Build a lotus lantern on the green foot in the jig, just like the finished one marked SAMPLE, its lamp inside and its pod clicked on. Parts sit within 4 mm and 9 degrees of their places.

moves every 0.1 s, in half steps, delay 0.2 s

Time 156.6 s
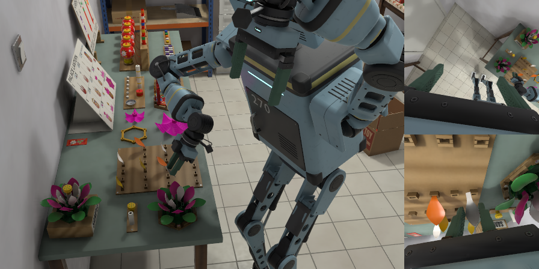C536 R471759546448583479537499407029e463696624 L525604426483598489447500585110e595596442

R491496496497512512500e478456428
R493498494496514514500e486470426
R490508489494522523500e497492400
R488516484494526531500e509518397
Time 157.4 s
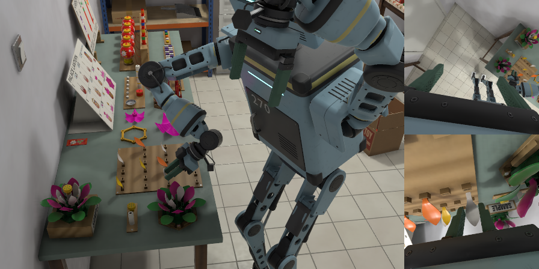C536 R467760543425565488515500401029e456684590 L525604425483598490447500585110e595596442

R502504501500502500500
R502506501
R502508501
R500508500
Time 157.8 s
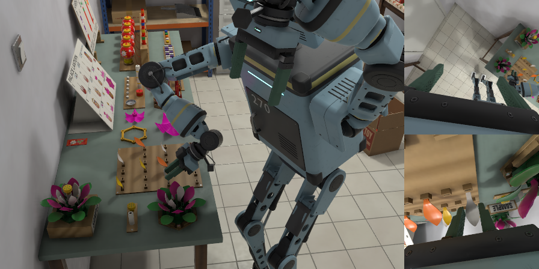C536 R468761543425565489515500401029e457684590 L525604426483598490447500585110e595596442

R500510500
R500510500
hold
hold
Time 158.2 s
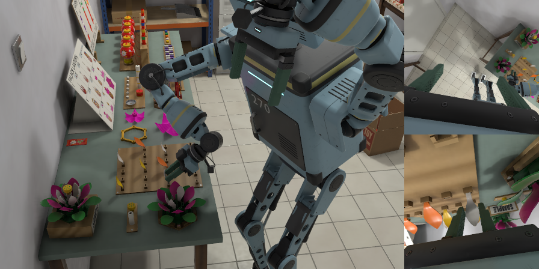C536 R468763543425565489514500401029e457686590 L525604426483598490447500585110e595596442

R500500500
hold
R500502500
R500508500e501498490
R500512500500502500510e502498486
R500508500500502500507
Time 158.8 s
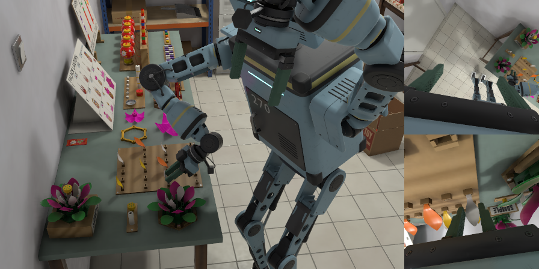C536 R468764543425565489515500401029e457686590 L525604426483598490447500585110e595596442

hold
hold
R502498501501498498500
R520482501501492496500
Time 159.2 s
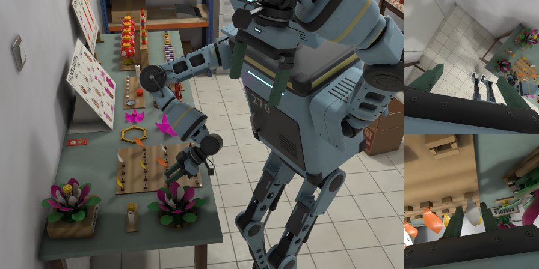C536 R468765543425565489514500401036e458686588 L525604426483598490447500585110e595596442

R536466503503484490500
R530460497508460479500e479428525
R516464494513436466500
R504470493520428464500e481396605
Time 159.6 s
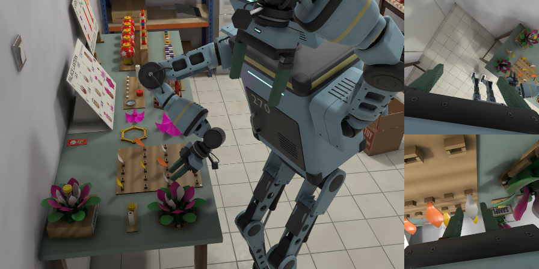C536 R473760543430570483523500403036e457684589 L525604426483598490447500585110e595596442

R497474495523428467500e494412608
R493476496524432471496e502406569
R491480496523440477500e507402520
R488482497522448481496e511408489
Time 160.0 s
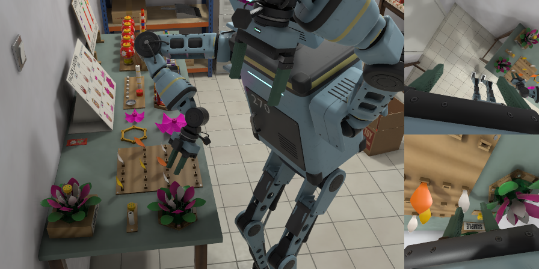C536 R473754542468589467573501432034e453658608 L525604426483598490447500585110e595597442

R488486499523452483496e511428480
R484488500526452488496e509450480
R481492501527450491496e507466475
R482498504527450493496e505474466
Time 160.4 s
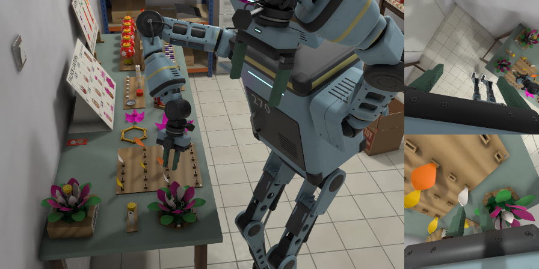C536 R471750542488596473591500459025e455645607 L525604426483598490447500585110e595596442

R482506504529448493497e501490465
R485522502530446497500e493528463
R493532504527452499500e489548472
R498524506516472500500e492536490
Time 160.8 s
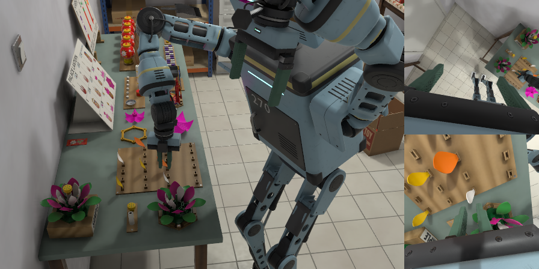C536 R466752542499600493600501501021e455641598 L525604426483598490447500585110e595596442

Re500506500
R501502502500500500500
hold
R500506500
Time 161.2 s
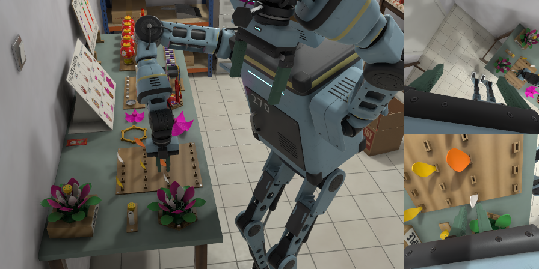C536 R466754543500600500599500513021e454646597 L525604426483598489447500585110e596596443

R501522502498500499500e495526511
R503534505e492544514
R501532502e493542511
R500522500500500500480e496528507
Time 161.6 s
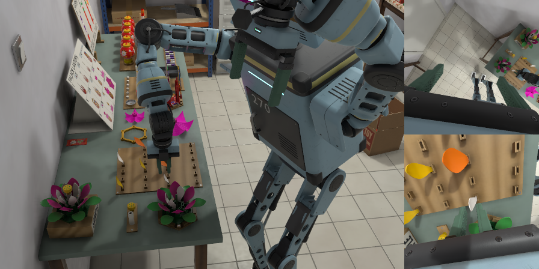C536 R467758543501600500599499513021e454648598 L525604426483598490447500585110e595596442

hold
R500502500
hold
R502494501
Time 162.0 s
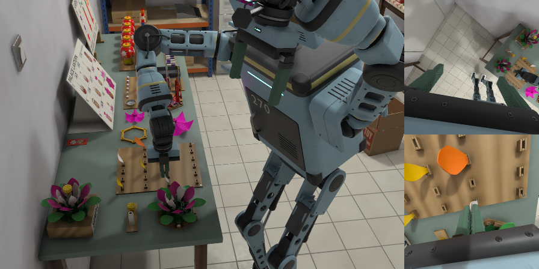C536 R467762543500600499599500513004e453655599 L525604426483598490447500585110e595596442

R502480501e501502521
R501458496501494498500e500504537
R504430491501480498500e501500544
R507416481500460500500e502494532
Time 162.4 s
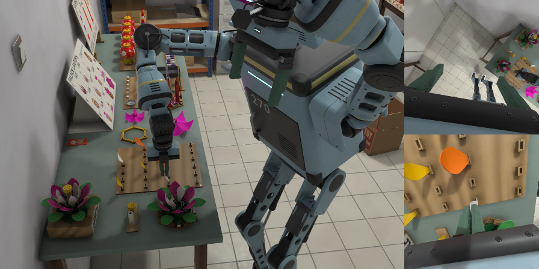C536 R467757543501600499599499515004e453655603 L525604426483598490447500585110e595596442

R514422462500430500500e502480494
R523436446500408500500e501470457
R530452435500398500500e502474438
R531460430500396500500e505480433
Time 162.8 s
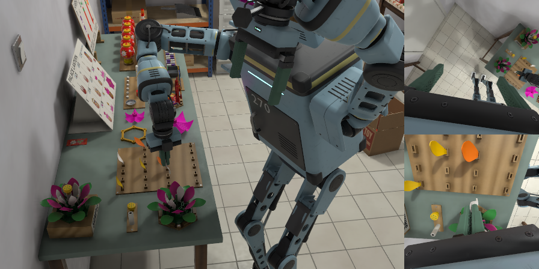C536 R469742537501600499586499550004e453653606 L525604426483598489447500585110e595596442

R532466426500398500500e507488427
R534474426500398500500e509492426
R535480424500398500500e511498426
R533484422498400499500e515504429
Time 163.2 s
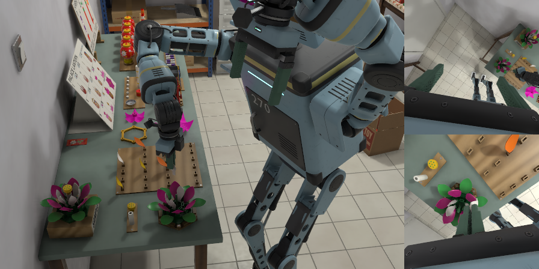C536 R477734520501600500518499598004e455648588 L525605426483598490447500585110e595597442

R535508424498400499500e518518424
R530534435498412499500
R518572461500444500500
R506588485500474500500
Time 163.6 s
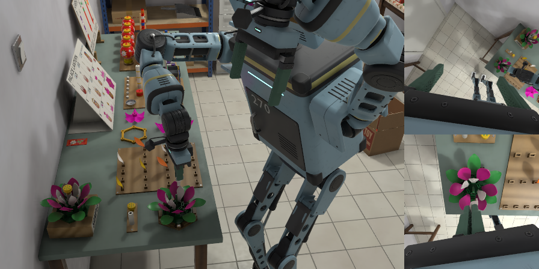C536 R484735504502600500449501586004e458651572 L525604426483598490447500585110e595596442

R501574496
R500546500498498501500
R500522500
hold
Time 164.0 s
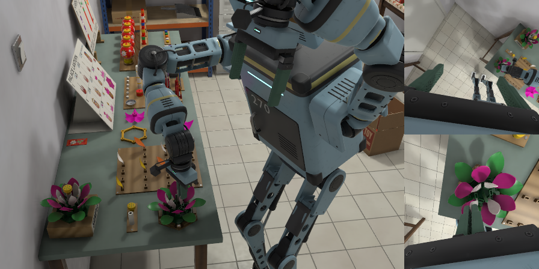C536 R485749502502600500440501580004e459660568 L525604426483598490447500585110e595596442

hold
hold
R496498499501498498500
R493498496499496498500
R495502497499496498500
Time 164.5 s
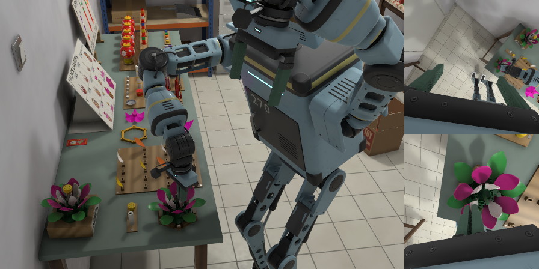C536 R485751502502600500439501579004e460662567 L525604426483598490447500585110e595596442

R498506499
R500510500
R500510500
R500508500
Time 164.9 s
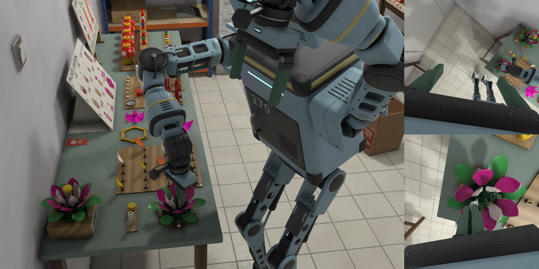C536 R484752502503600499438502578004e459663568 L525604426483598490447500585110e595596442

hold
hold
hold
R500504500
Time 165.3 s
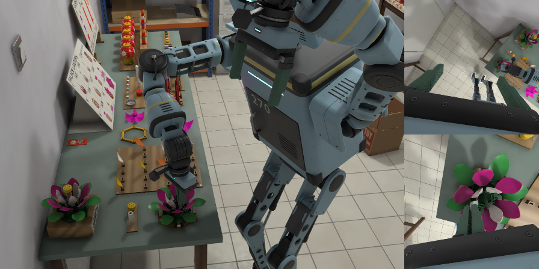C536 R484753502503600499438502578004e460664568 L525604426483598490447500585110e595596442

R500510500500500500513
hold
hold
hold
R500494500
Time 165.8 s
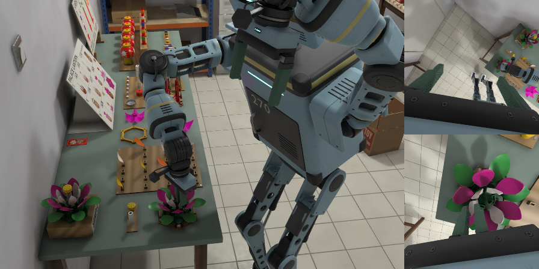C536 R484754502503600499438502578017e460664567 L525604426483598490447500585110e595596442

R499464504500502500500
R494432513500510500500e492450521
R482428551500534500500
R474448592502562501503
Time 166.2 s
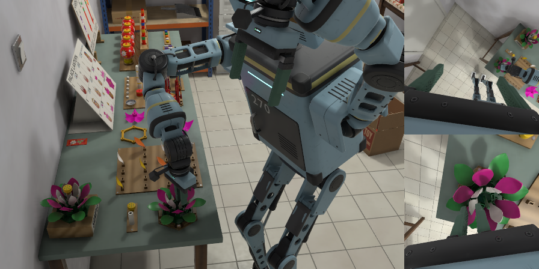C536 R484751502503600499438502578017e459663568 L525604426483598490447500585110e595596442

R469482618502584501500
R465508625502594501500
R466520628502598501500e488500623
R466522628502598501500e499504628
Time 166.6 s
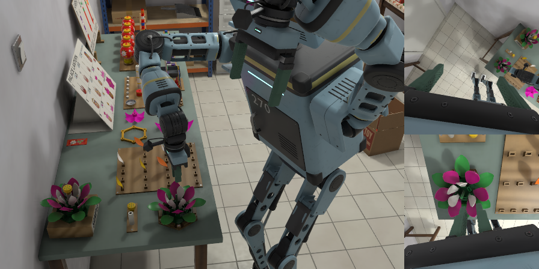C536 R479740519502600499474502597020e454653586 L525604426483598490447500585110e595596442

R466524628502600499500e509510631
R466524628502600499500e521524638
R469524626502598499500e535540640
R467522626502596501500
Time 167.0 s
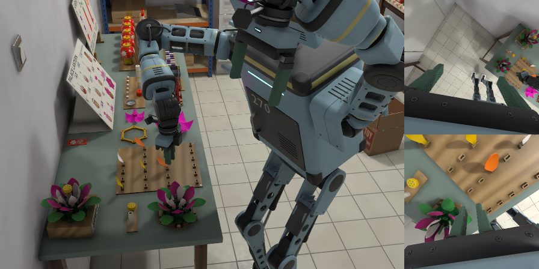C536 R470745550501600499554500584020e455656621 L525604426483598490447500585110e595597442

R467526624502590501500
R469524616502578501500e569530615
R475524593502552501500
R483524566502524501500
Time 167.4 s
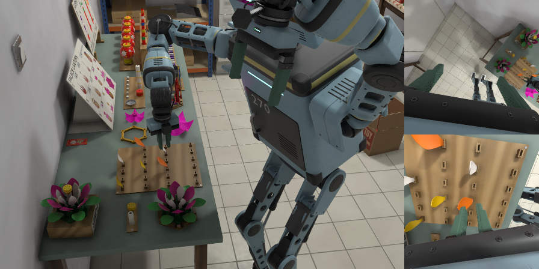C536 R463750576501600500595499530020e468663649 L525604426483598490447500585110e595596442

R489514532500508500500
hold
hold
R501500498
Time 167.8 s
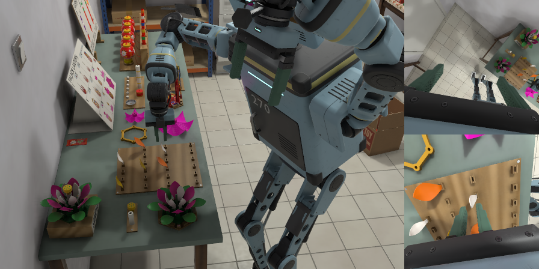C536 R460754588501600500599499513020e473665656 L525604426483598490447500585110e595596442

R500504500
R502518501499498502500
R502532501499496502500
R502534501
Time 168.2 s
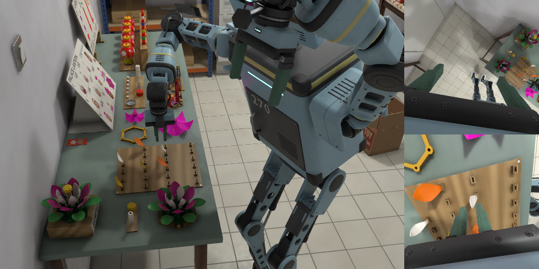C536 R460754588501600500599499513020e473665656 L525604426483598490447500585110e595596442

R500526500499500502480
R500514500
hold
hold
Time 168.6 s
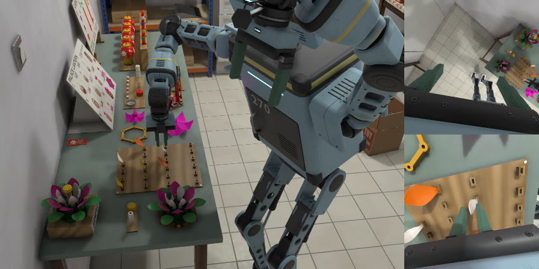C536 R460761588500600500599500514019e472667654 L525604426483598490447500585110e595596442

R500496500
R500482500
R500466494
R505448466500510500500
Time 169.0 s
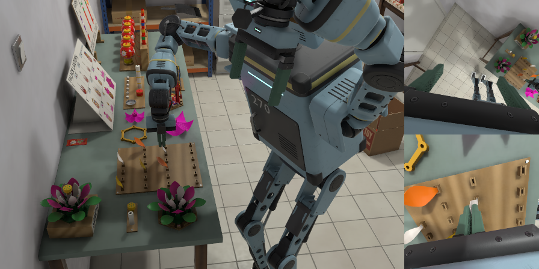C536 R460761588500600500599500514004e472667654 L525604426483598490447500585110e595596442

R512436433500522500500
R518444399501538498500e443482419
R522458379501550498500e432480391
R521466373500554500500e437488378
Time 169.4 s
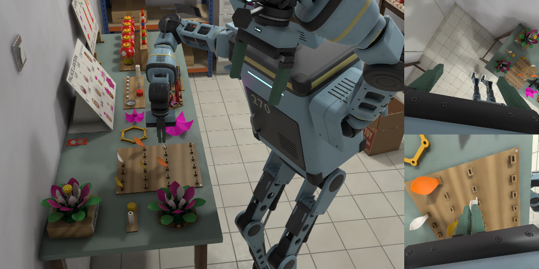C536 R462751581499600499600501506005e470665652 L525604426483598489447500585110e595596442

R523470374500556500500e448492375
R526470372500558500500e460494369
R524470372500558500500e471494366
R524474370500556500500e483496369
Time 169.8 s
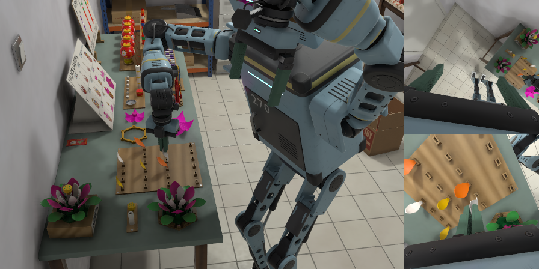C536 R466743555500600500595500468004e457662626 L525604426483598490447500585110e595596442

R524486376499554502500e494502374
R521516390498546501500e505516388
R517552413498536499500
R509564451498520499500
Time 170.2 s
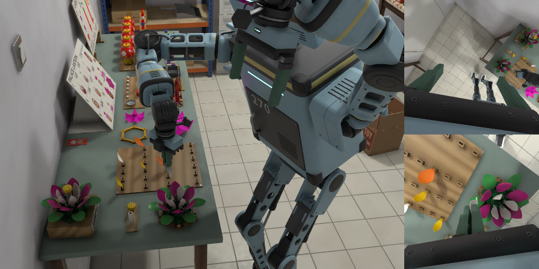C536 R472737527500600501574501432004e453661598 L525604426483598490447500585110e595596442

R502558484
R498534501
R499512504
hold
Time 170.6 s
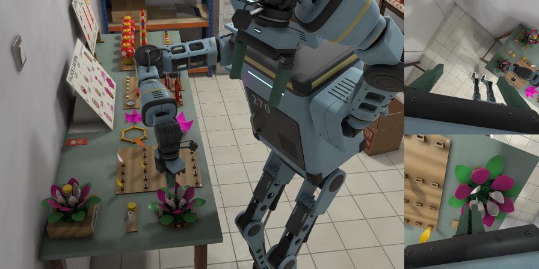C536 R474750515500600501561501421004e455669585 L525604426483598490447500585110e595596442

hold
R499502502499500502500
R499506502
R499512502
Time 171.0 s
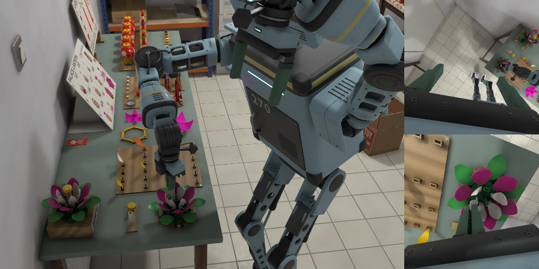C536 R474750515500600501561500421004e455669585 L525604426483598490447500585110e595596442

R499516502
hold
hold
hold
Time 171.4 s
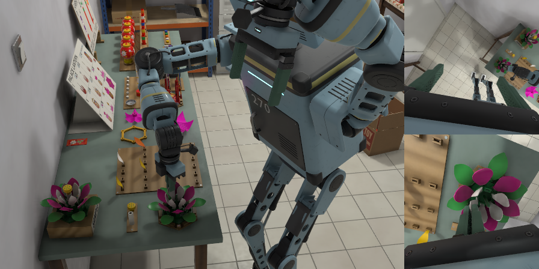C536 R474752516499600500561501421004e455670585 L525604426483598490447500585110e595596442

R500508500
R500512500500498500513
R500510500
hold
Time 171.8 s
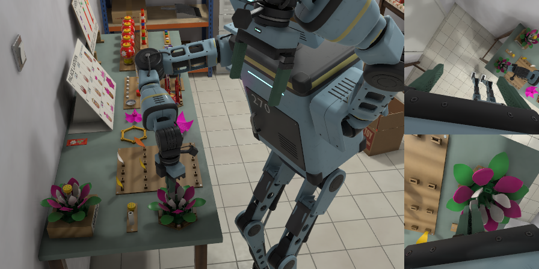C536 R474754516499600500561500421004e455671585 L525604426483598490447500585110e595596442

hold
R499492502
R495462505
R486436515500494500500
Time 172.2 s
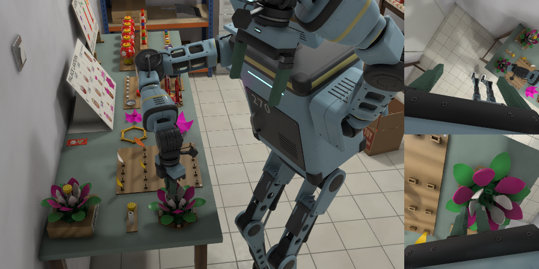C536 R474755516499600500562500421017e455672585 L525604426483598490447500585110e595596442

R455442544500478500500
R428468576500460500503e491468589
R411494592500450500500e496480602
R408512596501444498500e503494598
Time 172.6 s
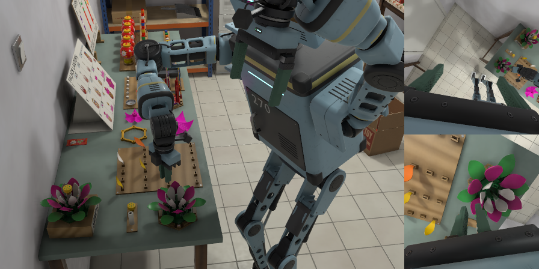C536 R467744522499600500570501429017e453666592 L525604425483598490447500585110e595596442

R407522595501442498500e507504591
R407520593500442500500e512502582
R408522596502444501500
R409518594500444500500
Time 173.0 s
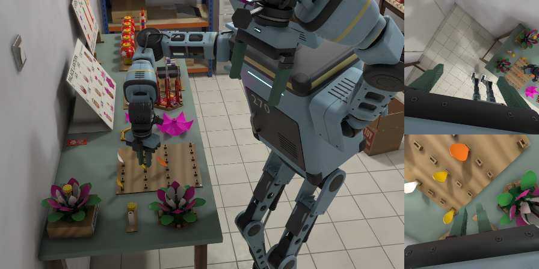C536 R448746543500600499593499463020e453663613 L525604426483598490447500585110e595596442

R411524594500446500500
R415524587500450500500
R432524569500466500500
R454522550500484500500
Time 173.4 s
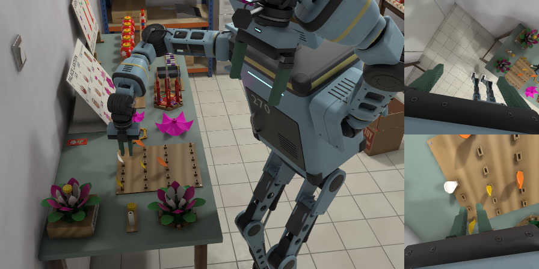C536 R428751563501600499600499502020e457665627 L525604426483598490447500585110e595596442

R477514525501494502500
R492504506e499494498
hold
hold
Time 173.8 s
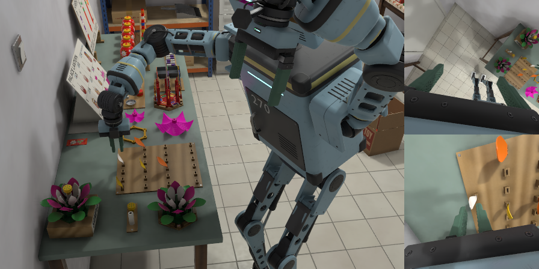C536 R420755572501600499599499514020e458668630 L525604426483598490447500585110e595596442

R500516500
R498532501
R499534502
R501524498500500500480
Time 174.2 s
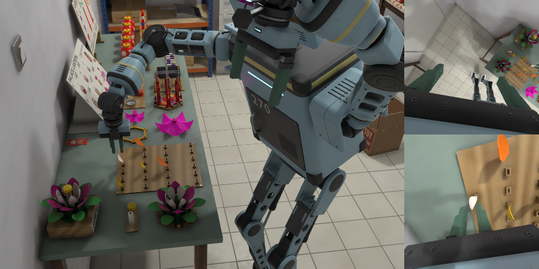C536 R420757572500600500599500514020e458667630 L525604426483598490447500585110e595596442

R501512498
R500504500
hold
R500498500
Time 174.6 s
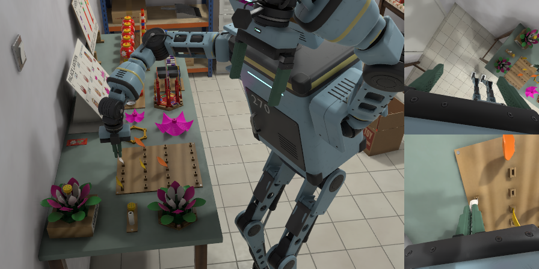C536 R420761571500600500599500514004e457670628 L525604426483598490447500585110e595596442

R500484500
R503466497500496500500
R525446476500478500500
R550436453500456500500
R566446439500428500500
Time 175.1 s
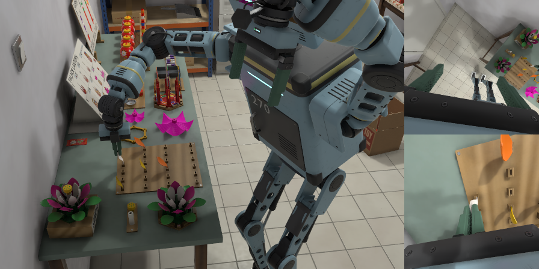C536 R420758571500600500599500515004e458668629 L525604426483598490447500585110e595596442

R571464434500404500500e490480475
R574474433500394500500e487482462
R576476431500392500500e487486455
R576476431500394500500e488488451
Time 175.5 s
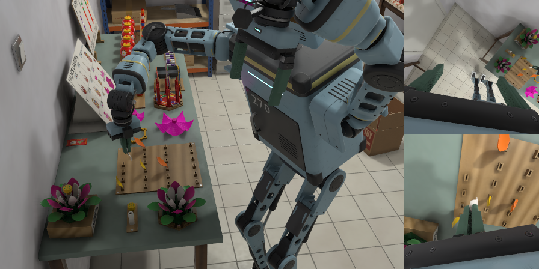C536 R432747559500600499580500561004e457663627 L525604426483598490447500585110e595597442

R576478431501394498500e488490445
R574476431501394498500e489488441
R576480433500394500500e490490435
R576478433500392500500e493488432
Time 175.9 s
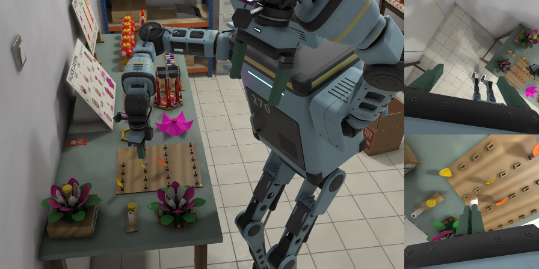C536 R451741543501600500502500600004e454660614 L525604426483598490447500585110e595596442

R574476433500392500500e496488429
R574476431500394500500e500488423
R576480431501394498500e503490418
R579488430501394498500e508494413
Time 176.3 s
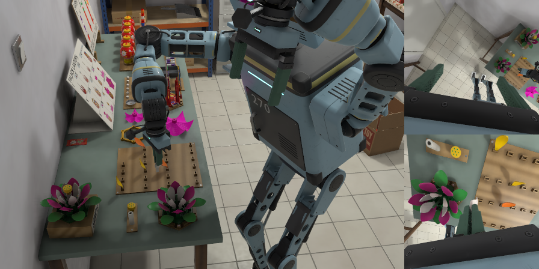C536 R465736530501600500436501577004e453658602 L525604426483598490447500585110e595596442

R576504431498398499500e513504412
R562542444498424499500
R543578462500452500500
R522578481500476500500
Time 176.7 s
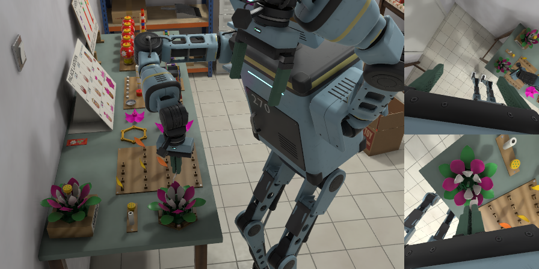C536 R482734515501600501400501510004e455657584 L525604426483598490447500585110e595596442

R505558495
R498530499
R500510500
R500502500
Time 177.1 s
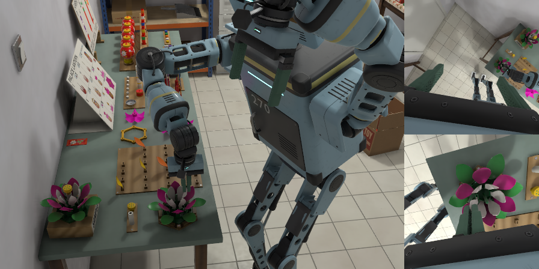C536 R488749510501600501401502487004e457666575 L525604426483598490447500585110e595596442

hold
hold
hold
R500500500502498501500
